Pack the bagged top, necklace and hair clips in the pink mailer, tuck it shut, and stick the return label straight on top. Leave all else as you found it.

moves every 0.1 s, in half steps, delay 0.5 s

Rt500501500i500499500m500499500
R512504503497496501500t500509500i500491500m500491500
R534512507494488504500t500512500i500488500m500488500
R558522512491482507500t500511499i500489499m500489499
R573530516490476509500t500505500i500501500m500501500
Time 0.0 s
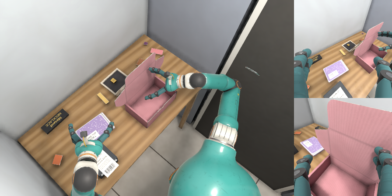C562 R510749399413545521516486598126t500425646i512574647m488574647e616768406 L451713327489548587599500512126t500575645i512426647m488426647e447758268

R571528516490476509500t500507502i500495501m500495501
R556522511491482507500t500498500i500496500m500496500
R532514506495490502500t500500499i500497499m500497499
R512506503t500500499i500501499m500501499
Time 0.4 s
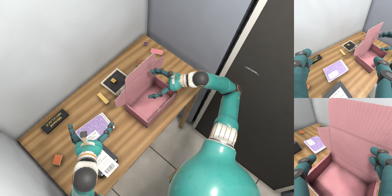C562 R516751400411543512508491599108t500437646i512562647m488562647e620779400 L451713327489548587599500512126t500575645i512426647m488426647e447758268

R502500501500498500500t500515501i500490501m500490501
R500500500t500502500i500499500m500499500
Rt500508501i500492501m500492501
Rt500494499i500504499m500504499
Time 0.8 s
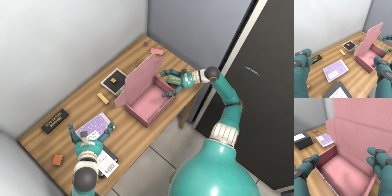C562 R529756402408539497495497600103t500439646i512558647m488558647e626793390 L451713327489548587599500512126t500575645i512426647m488426647e447758268

B500500496
B502501486
B504502473
B505502460
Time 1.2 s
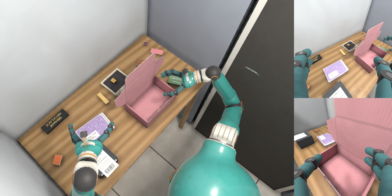C562 R529756402408539496494497600092t500446647i512554647m488554647e626793389 L451713327489548587599500512126t500575645i512426647m488426647e447758268

B507503449
B508504440
B509504433
B509504428
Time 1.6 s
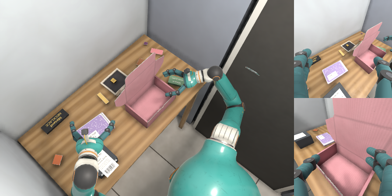C562 R534756403408539500498497600099t500441646i512557646m488557646e630793387 L453713332493548587600500508126t500575645i512426647m488426647e446758273

B510504426
B510504427
B509504430
B508504435
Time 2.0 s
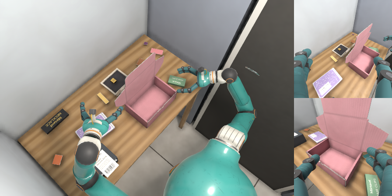C562 R554756409409539516516497599100t500441646i512558646m488558646e646793376 L462713353508548587600500490126t500575645i512426647m488426647e444758296

B507503443
B506502454
B505502466
B503502478
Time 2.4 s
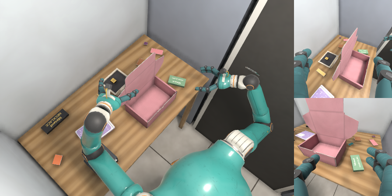C562 R580756410415539536537497593100t500441646i512558646m488558646e662793357 L478713376528548583595500469126t500575645i512426647m488426647e449758324

hold
hold
hold
hold
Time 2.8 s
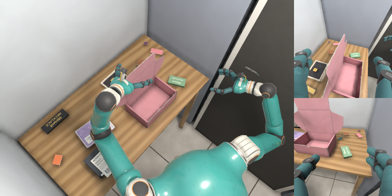C562 R598756408421539548551497586100t500441646i512558646m488558646e671793344 L492713389539548578589500455126t500575645i512426647m488426647e455758342

hold
R500496500e503492497 L500494500
R501482498e513474490 L501482498e490480492
R501466498502500501500e517454485 L501466496502500501500e484464485
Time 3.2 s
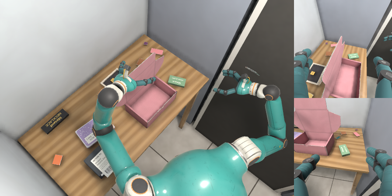C562 R599756407422539549552497585100t500441646i512558646m488558646e672793342 L493713390541548578589500454126t500575645i512426647m488426647e455758344

R501454498e516442487 L501452496e486450481
R501444498e516434491 L501442496502500501500e488440482
R500446500502500501500e514438493 L501446496e490444481
R500454500e508448490 L501454498e495452481
R501458498e506448490 L501456498e496454479
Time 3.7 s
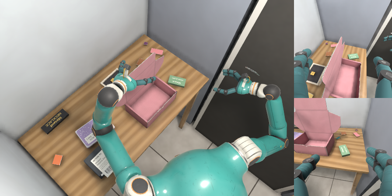C562 R599753407422539549552497585100t500441646i512558646m488558646e674787341 L493710390540548578589500454126t500575645i512426647m488426647e454754342

R501456498e506448490 L501456498502500501500e494454476
R500458500e506448490 L501456498e495454474
R500460500e506450490 L500460500e498456471
R502464501e507448488 L499464502e498458467
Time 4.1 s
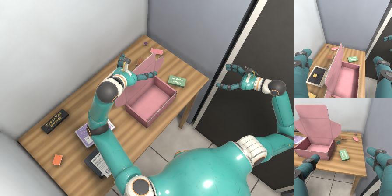C562 R599741407422537549552496585100t500441646i512558646m488558646e677774339 L494698389540547578589501454126t500575645i512426647m488426647e452741338

R501476503498500499500e507452483 L498476506498500499500e500466463
R499492504496500499500e506464485 L496496509496500499500e499482465
R499506504e504482491 L496510509496500499500e497500480
Re503496497 L497512507
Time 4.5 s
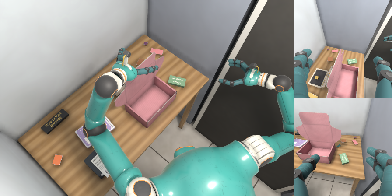C562 R599732406421537549552496586100t500441646i512558646m488558646e678762337 L494688388540547579589502454126t500575645i512426647m488426647e451731332

hold
hold
R501494498500500500500
L497506497497500503500e491496490
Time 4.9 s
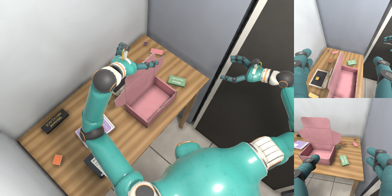C562 R599727407421538549551497586100t500441646i512558646m488558646e679754334 L493684389540548578589501454126t500575645i512426647m488426647e451726325

L486532492491502507500e470496473
L475556488484506513500e457500461
L463580485477508519500e451504455
L457586485475508520500e449496445
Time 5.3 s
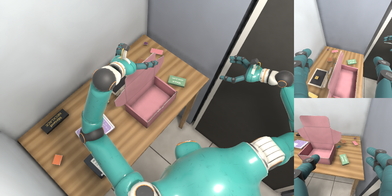C562 R599728407422539549552497586100t500441646i512558646m488558646e680754334 L493685390541548578589500454126t500575645i512426647m488426647e450727326

L450592484475508520500e456502448
L448590484475508520500e467504454
L447594483475506520500e467500454
L445588482477506521500e473502459
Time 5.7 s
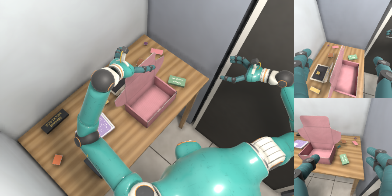C562 R599728407422539548552497586100t500441646i512558646m488558646e680754334 L489695388539558572587502451126t500575645i512426647m488426647e442727319

L442590483476508518500e482510469
L444586484476508518500e481498467
L444588484477508521500e480494468
L443586481477508521500e488502476
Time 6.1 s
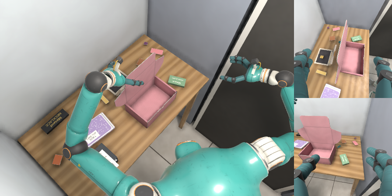C562 R599728407422539549552497586100t500441646i512558646m488558646e680754334 L478716384532576557584505446126t500575645i512426647m488426647e434727307

L444590480475508520500
L446588479475508520500e493504484
L449592476475508520500e491494484
R500500500 L450590474476508523500e494500487
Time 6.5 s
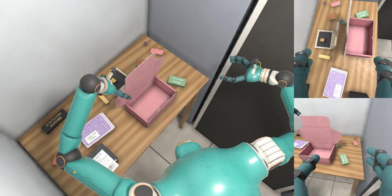C562 R599728407422539549552497586100t500441646i512558646m488558646e680754334 L465736380523589540580506440126t500575645i512426647m488426647e429727300

L452590470476510523500e499512493
L457594468474510522500e501520496
L462592465477510521500
L469586464479510520500
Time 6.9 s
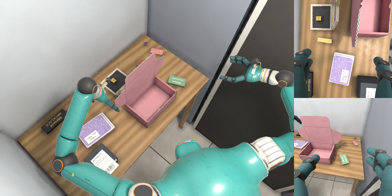C562 R599728407422539548552497586100t500441646i512558646m488558646e680754334 L453756374512597521575505434126t500575645i512426647m488426647e428728296

L481570467483508517500
L490546477489504511500
L496522490496502505500
hold
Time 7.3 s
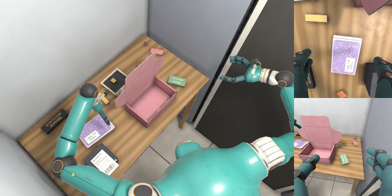C562 R599728407422539549552497586100t500441646i512558646m488558646e680754334 L442776367496600502568504427126t500575645i512426647m488426647e428732295

hold
L498520499500498500500
L495540496
L496548494497498501500
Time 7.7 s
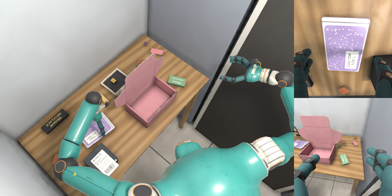C562 R599728407422539549552497586100t500441646i512558646m488558646e680754334 L438790360486599491565502424126t500575645i512426647m488426647e428736294

L495542496
L497538497
L499530497
L498514499
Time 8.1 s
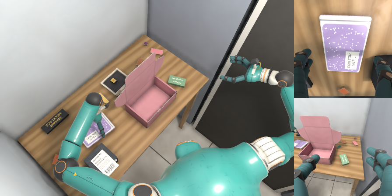C562 R599728407422539549552497586100t500441646i512558646m488558646e680754334 L438793360486599491565502424126t500575645i512426647m488426647e429738293

hold
hold
L500500500t500496500i500504500m500504500
Lt500488500i500512500m500512500
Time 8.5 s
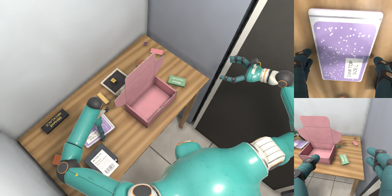C562 R599728407422539549552497586100t500441646i512558646m488558646e680754334 L437802359485598489565502424126t500575645i512426647m488426647e430741293

Lt500488500i500512500m500512500
Lt500493500i500503500m500503500
Lt500497502i500500501m500500501
Lt500492504i500505503m500505503
Lt500489504i500511503m500510503
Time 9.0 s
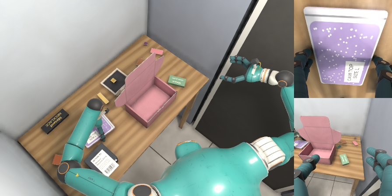C562 R599728407422539549552497586100t500441646i512558646m488558646e680754334 L437803359485598490565502424126t500572646i512429647m488429647e430742293

hold
Lt500487502i500512502m500512502
hold
Lm500511502
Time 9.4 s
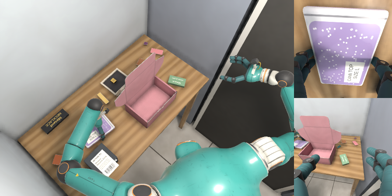C562 R599728407422539549552497586100t500441646i512558646m488558646e680754334 L437804359485598490565502424118t500567646i512432647m488433647e430742293

L500496500i500510502m500510502
L500478500
L500454500
L501436503502498501500
L505426504
L511414504500498500500e493448512
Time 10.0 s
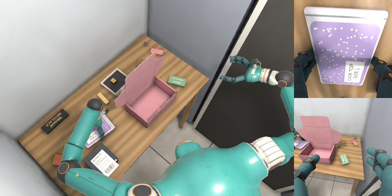C562 R599728407422539549552497586100t500441646i512558646m488558646e680754334 L437803359485598490565502424115t500567646i512435647m488435647e430742293

L515406506498496499500e490422515
L519404506498494499500t500486502i500515502m500504500e491410516
L523406503t500488501m500505500e497410514
L528402500500496500500e502408512
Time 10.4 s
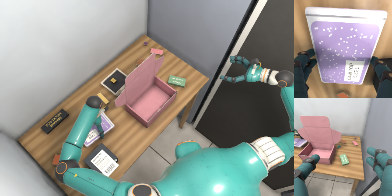C562 R599728407422539549552497586100t500441646i512558646m488558646e680754334 L437793359485598490566503425115t500567646i512435647m488435647e428736293

L533406498500494500500e507412509
L543414496500494500500e513424512
L552416495500494500500e515428510
L562428490500494500500e520428514
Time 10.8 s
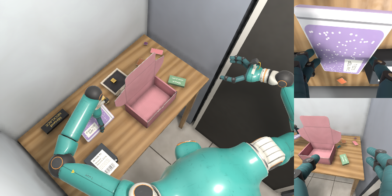C562 R599728407422539549552497586100t500441646i512558646m488558646e680754334 L441773360486598489568502427110t500564647i512432647m488442649e427718297

L573440490498494499500e525434519
L585456493500494500500e530448527
L593478498500496500500e531470536
L594502507500496500500e535490548
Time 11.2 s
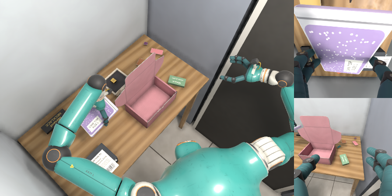C562 R599728407422539549552497586100t500441646i512558646m488558646e680754334 L449752360486598489571503430110t500565646i512433646m488443648e429700299

L592518517e540502557
L586532528
L580544536499498497500
L571550543
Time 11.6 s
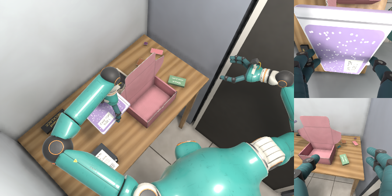C562 R599728407422539549552497586100t500441646i512558646m488558646e680754334 L466741358486598489574503433110t500565646i512433646m488443648e435689305

L566552550
L560554554
L554554558
L550556563
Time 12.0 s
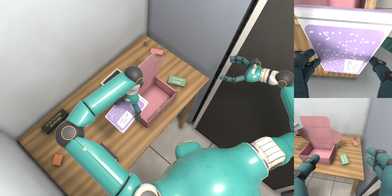C562 R599728407422539549552497586100t500441646i512558646m488558646e680754334 L486746363486598488575503434110t500565646i512433646m488443648e445691318

L548556564
L545556565502502501500e572530542
L541554566e576530537
L533544556
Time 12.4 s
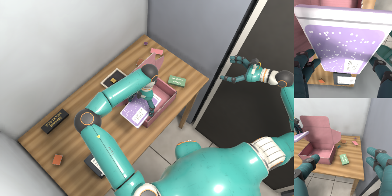C562 R599728407422539549552497586100t500441646i512558646m488558646e680754334 L500758375487598487576502435110t500565646i512433646m488443648e458699331

L524530542
L513518522
L503506508
hold
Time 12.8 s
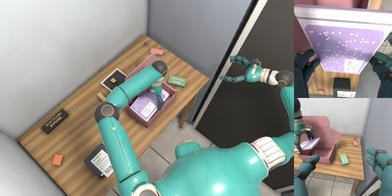C562 R599728407422539549552497586100t500441646i512558646m488558646e680754334 L510770389487598487575502434110t500565646i512433646m488443648e474707340

hold
L488514502503500497500
L478528506507500494500
L476540506507500492500
